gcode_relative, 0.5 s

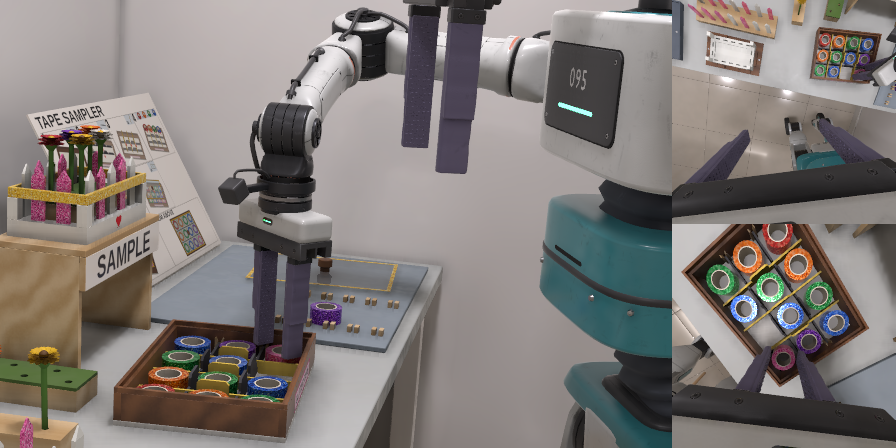R 437 -144 43, 0 0 -100, 52 -85 0, 48. L 345 188 336, 0 0 -100, 0 -100 0, 128. Camera 557 1064 458, -15 -97 -21, -99 14 6

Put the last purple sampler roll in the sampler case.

T1 G91 G1 X-17.3 Y-38.1 Z37.5 A0.0 B0.0 C-3.1 S56.5
